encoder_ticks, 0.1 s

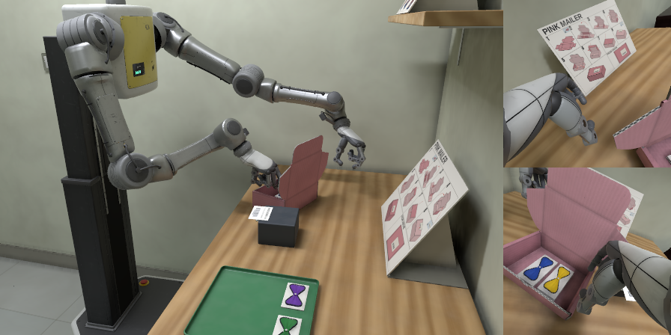R joints 16 12 -52 101 -14 -79 81, 554 -20 899, 9 22 -97, 95 -31 1, 26, tips 15 21 122, 17 80 123, 7 47 80, -11 43 71. L joints 58 11 -5 29 51 -57 -26, 817 157 925, -15 -27 -95, -89 46 0, 23, tips 15 -23 122, 17 -78 123, 7 -47 81, -11 -43 71. Torso joints 901. Base. Camera 764 -1250 1430, -20 92 -35, 98 21 -1
2228,2186,1461,3195,1884,1153,2975,26,15,21,122,17,80,123,7,47,80,-11,43,71,2703,2174,1987,2373,2623,1403,1748,23,15,-23,122,17,-78,123,7,-47,81,-11,-43,71,901,0,0,2048

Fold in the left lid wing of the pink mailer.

2233,2184,1439,3169,1860,1124,3081,26,15,22,121,17,80,124,7,47,81,-11,43,71,2701,2174,1987,2378,2620,1400,1751,22,15,-24,122,17,-78,123,7,-47,81,-11,-43,71,901,0,0,2048
